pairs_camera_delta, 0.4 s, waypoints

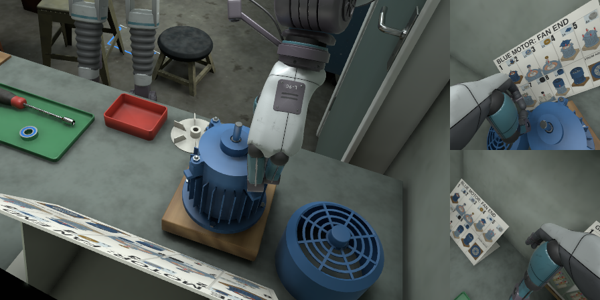R -411 -180 446, -12 67 73, -4 74 -68, 119, tips 21 -14 152, 30 130 154, 6 130 155. L 50 32 560, -11 61 78, 15 -77 62, 0, tips 24 -46 133, 27 -71 136, 9 -56 78. Base. Camera 621, 12 -67 -73

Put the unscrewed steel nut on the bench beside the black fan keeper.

R: position x=+0 y=+0 z=+0 | L: position x=+3 y=-8 z=-8 rotation rx=+0.1 ry=-0.3 rz=-0.4 grip=+1 thumb thumb_x=+1 thumb_y=-6 thumb_z=-3 index index_x=+2 index_y=+8 index_z=-4 middle middle_x=+0 middle_y=+0 middle_z=+0 | base forward=+0 left=+0 turn_left=+0.0
